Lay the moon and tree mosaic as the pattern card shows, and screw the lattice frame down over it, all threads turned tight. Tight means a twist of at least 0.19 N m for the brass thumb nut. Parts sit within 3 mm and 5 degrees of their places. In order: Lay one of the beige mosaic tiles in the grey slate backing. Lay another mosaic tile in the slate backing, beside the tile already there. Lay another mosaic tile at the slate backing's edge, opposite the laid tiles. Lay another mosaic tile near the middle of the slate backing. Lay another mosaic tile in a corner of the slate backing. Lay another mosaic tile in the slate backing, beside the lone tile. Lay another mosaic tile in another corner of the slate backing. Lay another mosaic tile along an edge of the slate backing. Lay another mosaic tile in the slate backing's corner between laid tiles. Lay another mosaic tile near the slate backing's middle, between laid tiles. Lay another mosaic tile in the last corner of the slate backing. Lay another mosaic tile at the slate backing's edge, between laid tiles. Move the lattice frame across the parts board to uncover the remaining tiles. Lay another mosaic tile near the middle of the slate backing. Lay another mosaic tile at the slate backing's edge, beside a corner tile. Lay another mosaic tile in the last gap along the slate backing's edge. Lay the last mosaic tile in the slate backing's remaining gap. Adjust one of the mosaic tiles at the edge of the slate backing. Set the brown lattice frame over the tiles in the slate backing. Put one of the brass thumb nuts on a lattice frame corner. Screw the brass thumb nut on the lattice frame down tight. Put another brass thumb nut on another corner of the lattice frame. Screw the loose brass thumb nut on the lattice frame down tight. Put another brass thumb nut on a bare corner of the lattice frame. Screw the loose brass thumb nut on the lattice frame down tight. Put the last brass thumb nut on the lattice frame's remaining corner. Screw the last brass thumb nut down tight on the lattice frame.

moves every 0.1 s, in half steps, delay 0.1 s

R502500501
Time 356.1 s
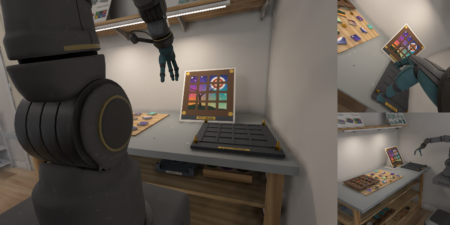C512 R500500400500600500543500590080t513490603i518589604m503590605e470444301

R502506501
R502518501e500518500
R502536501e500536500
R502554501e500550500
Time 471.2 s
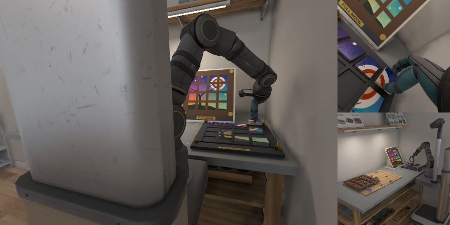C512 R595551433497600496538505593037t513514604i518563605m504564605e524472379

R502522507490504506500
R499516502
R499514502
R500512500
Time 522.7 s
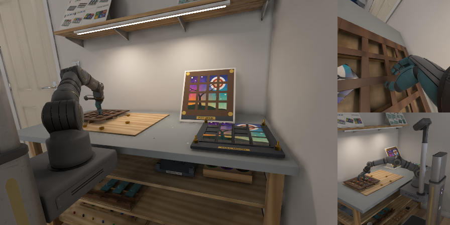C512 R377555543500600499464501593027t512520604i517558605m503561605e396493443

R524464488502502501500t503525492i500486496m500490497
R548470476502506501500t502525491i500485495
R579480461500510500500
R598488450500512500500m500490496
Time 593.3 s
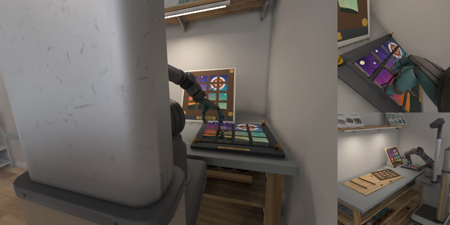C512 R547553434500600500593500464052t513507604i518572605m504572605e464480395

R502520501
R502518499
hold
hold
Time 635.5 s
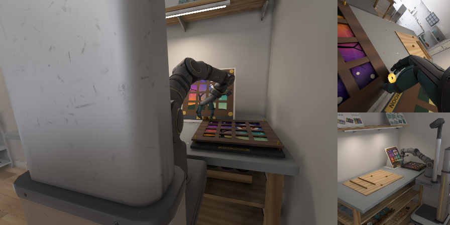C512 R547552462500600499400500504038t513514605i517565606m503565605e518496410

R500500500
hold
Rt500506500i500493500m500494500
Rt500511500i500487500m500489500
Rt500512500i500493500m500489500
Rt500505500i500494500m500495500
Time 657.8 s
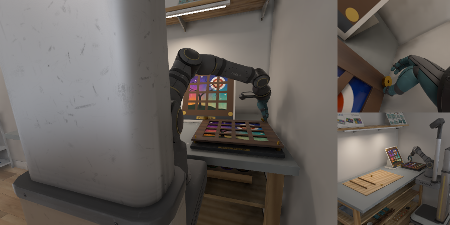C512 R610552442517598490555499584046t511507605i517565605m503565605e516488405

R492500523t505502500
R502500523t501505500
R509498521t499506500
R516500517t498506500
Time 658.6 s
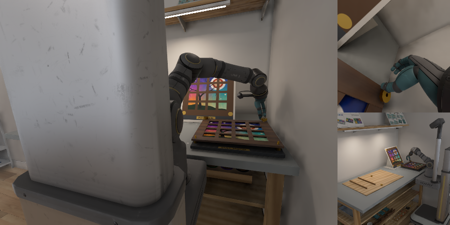C512 R613551447517598489555500583037t518515604i517565605m503565605e519492406

R519500476t491502499
R510500472t492497500
R501502471t493494500
R493502473t496491501
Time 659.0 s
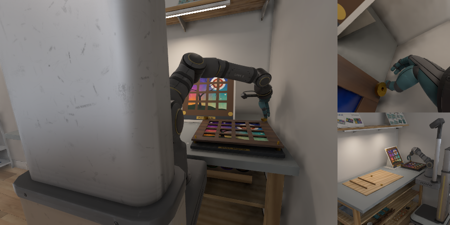C512 R615551444517598489555499583029t510523603i517565605m503565605e521491405

R483502479t498488502
R476502487t501487502
R474502497t504488501
R476502504t506491501
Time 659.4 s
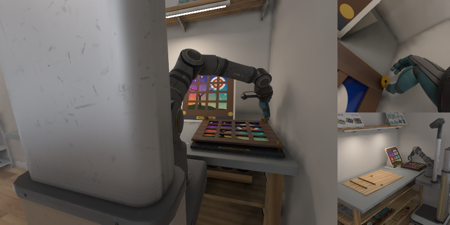C512 R612552441517598489555499583041t505512604i517565605m503565605e518488404

R478500513t508496501
R485498519t506500500
R494500523t504502500
R502500523t501505500
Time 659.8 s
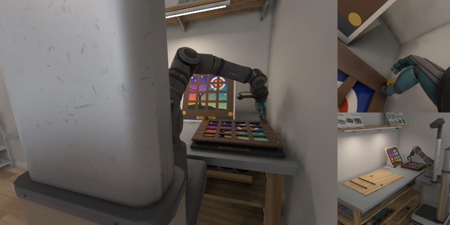C512 R609552444517598489555499583044t514508605i517565605m503565605e516488405

R511500522t499505500
R516500517t498506500
R522500510t498506499
R524500502t496507499e519520505
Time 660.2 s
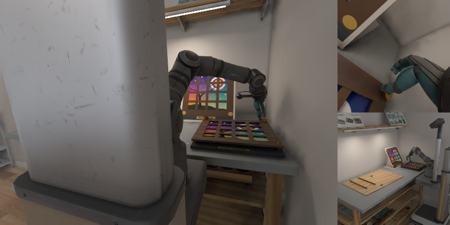C512 R611552447517598489555500583041t517511605i517565605m503565605e518491406

R527500493t495507499
R525500484t493505499
R521500477t491502500
R512500472t492498500
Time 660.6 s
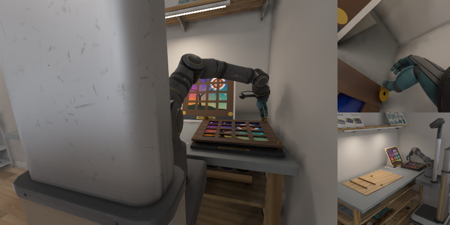C512 R615552446517598489555500583031t515522603i517565605m503565605e521493406

R501502471t493494501
R490502475t496491501
R483502479t498488501
R477502486503500505500t501487502
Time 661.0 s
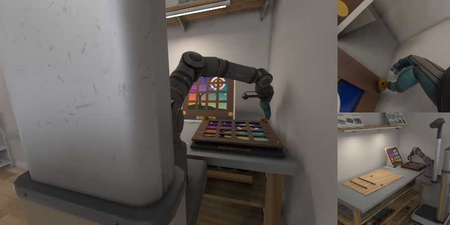C512 R615552442517598489555499583032t506520603i517565605m503565605e520490405

R473500491508500515500t504488501
R479500494512500518500t506490501
Rt508495501
Rt504502500
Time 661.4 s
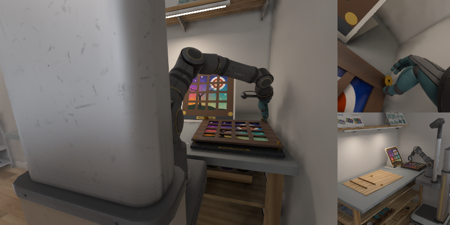C512 R611552441510599495555499583045t511508605i517565605m503565605e520488403

R498500499499500502500t502505500
Rt500506500
hold
hold
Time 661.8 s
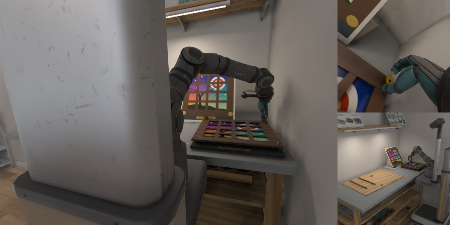C512 R610552441509599495555500583041t512512605i517565605m503565605e520488403

R497498510
R495498517t500503499
R493498525494500490500
R497500528490500483500
R503500528490500485500t501506500
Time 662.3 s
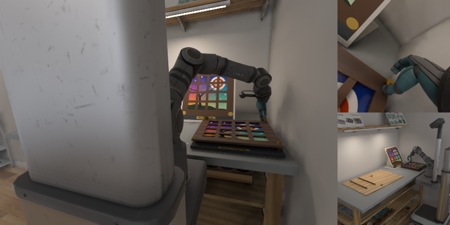C512 R609552444513599492555499583043t512509604i517565605m503565605e517488405

R513500522t501508500
R521500516t500509500
R525500507
R528500497t496507499
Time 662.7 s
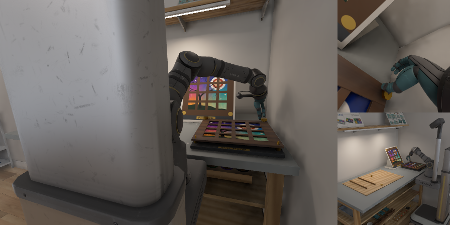C512 R612552447516598489555500583038t517515605i517565605m503565605e519491406

R526500488t495505499
R522500479t493502499
R515500475t493498500
R505500472t494495501
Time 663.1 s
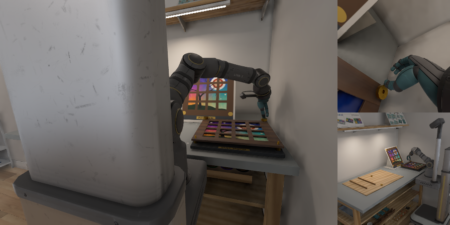C512 R615552445516598489555500583029t513523603i517565605m503565605e521492405

R497500472t495491501e490490497
R488500476t497489501
R482500481t500486502
R476500487506500510500t503486502
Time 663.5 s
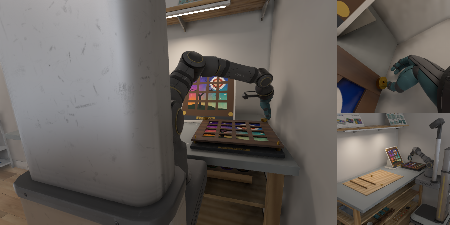C512 R614552441517598489555500583034t506519603i517565605m503565605e520490405

R475500491510500517500t505488501
R481502495510500517500t507492501
Rt505499500
Rt502504500
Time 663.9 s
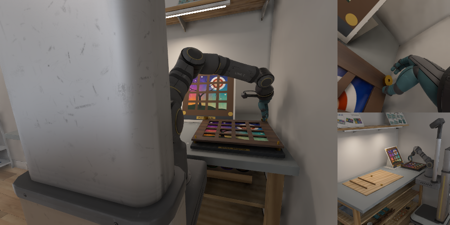C512 R610552440509599494555500583045t512507605i517565605m503565605e520488403

Rt501506500
hold
R499498502t500503500
R497500510
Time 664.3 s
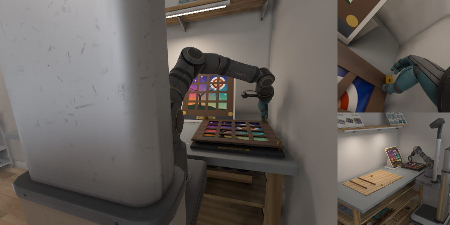C512 R610552440508599494555500583040t513512605i517565605m503565605e520488403

R495500519501500498500
R493500525494500490500
R497500528490500483500t500504499
R503500528490500485500
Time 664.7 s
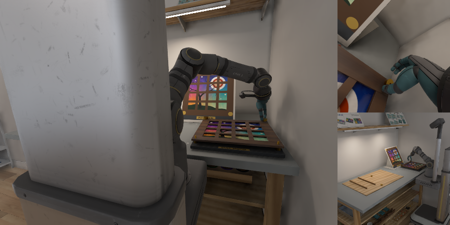C512 R609552444513599492555500583044t512509605i517565605m503565605e518488405

R512500524494500490500t500507499
R521498516t499509499
R525500507
R528500495t496509500
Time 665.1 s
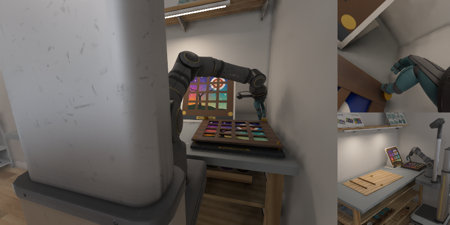C512 R611552447516598489555500583039t517514604i517565605m503565605e518491406

R528500487t494506500
R522500479t493502500
R515500475t493498500
R505500472t494495500
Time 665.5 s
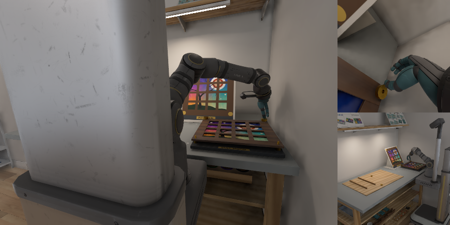C512 R615552445517598489555499583030t513523603i517565605m503565605e521492405

R497500472t496492501
R488500476t498489501
R482500483t500487502
R476500489t503487502
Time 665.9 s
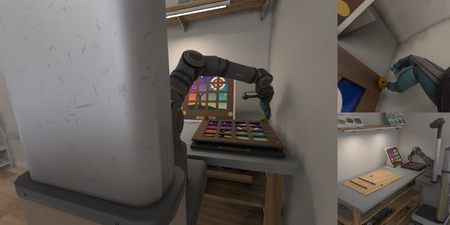C512 R614552441517598489555499583036t507517604i517565605m503565605e520489404

R473502499t505489501e478492504
R477502508t507493500
R481500516t507497500
R490500520t504500500
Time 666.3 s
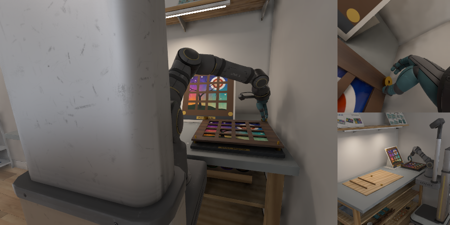C512 R610552442517598490555499583045t512507604i517565605m503565605e516488405

R498500522t502503500
R506500522t499505500
R513498522t499506500
R514500524t498508500
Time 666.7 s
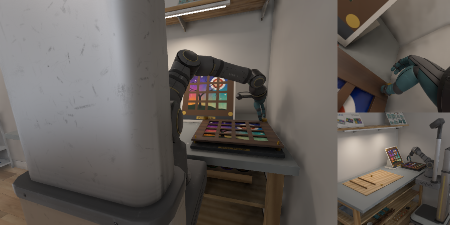C512 R610552446517598489555500583044t515508605i517565605m503565605e517490406

R508500523t497508499
R488500499504500507500t496508499
R470500467510500515500t497504500
R478500442516500525500t500499500
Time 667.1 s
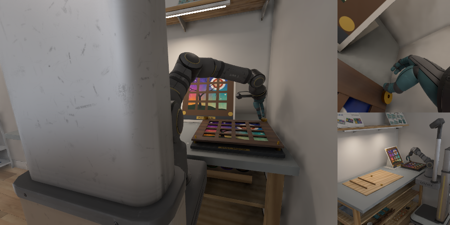C512 R609552447513599491556500583037t512516604i517565605m503565605e517489405

R502502438517500527500
R516502457513500522500t501498500
R512500478
hold
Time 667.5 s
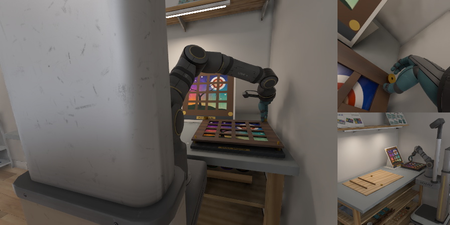C512 R609552439500600500556500583038t513514604i517565605m503565605e522487400

R501500498
hold
R501500502501500498500
R502498517494500490500
R502498532488500482500e477512525
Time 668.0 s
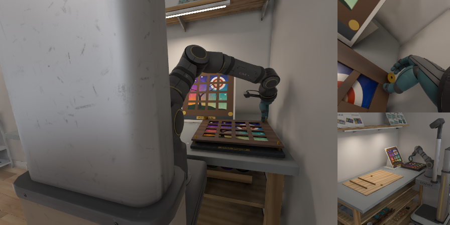C512 R609552439502600499556500583038t513514604i517565605m503565605e522487401

R500498537484500475500
R501498535484500475500
R505498528489500480500
R512498526t499505500
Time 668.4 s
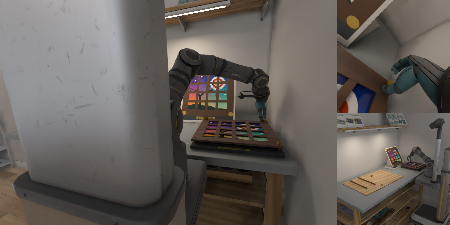C512 R610552445515598490556500583044t514508604i517565605m503565605e517489406

R514498526t499507500
R508500525t497509500
R488500499504498507500t496509499
R470500467510498515500
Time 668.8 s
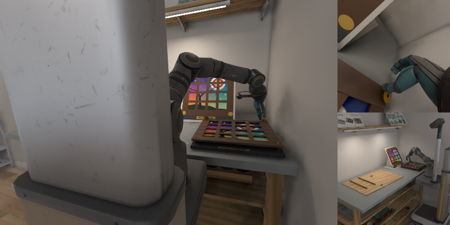C512 R611552448516598489556500583037t513515604i517565605m503565605e518491407

R480500443516500525500t500499500
R504502439517500527500
R516502457513500522500
R512500478t500498500
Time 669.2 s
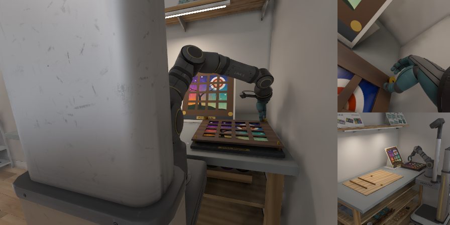C512 R609553439502600499555500583038t513515604i517565605m503565605e522487401

hold
hold
hold
Rt500506500i500495500m500495500
Rt500511500i500489500m500489500
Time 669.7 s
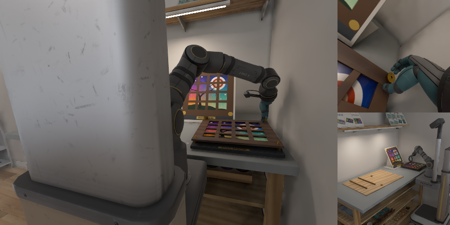C512 R609552438500600500555500583037t513515604i517564605m503564605e522487400

R500500500t500512500i500489500m500489500
Rt500502500i500499500m500499500
Rt501511497i500494498m500498499
Rt502521492i500487495m501494497
R500500500t503527489i500483494m501491497
